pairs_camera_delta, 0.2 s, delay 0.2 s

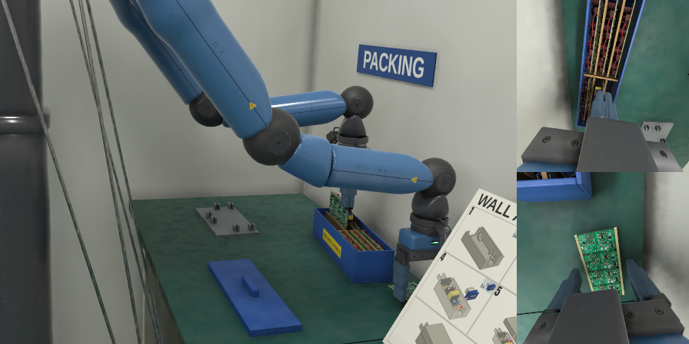R 309 228 1169, -6 97 23, 94 -3 33, 78. L 202 66 1391, -5 97 24, -98 0 -21, 1. Base. Camera 511, 5 -97 -24

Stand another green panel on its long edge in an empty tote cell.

R: position x=-1 y=+10 z=+3 rotation rx=+0.0 ry=+0.0 rz=-0.2 | L: position x=+0 y=+34 z=+9 rotation rx=-0.3 ry=-0.2 rz=+1.0 grip=-1 | base forward=+0 left=+0 turn_left=+0.0
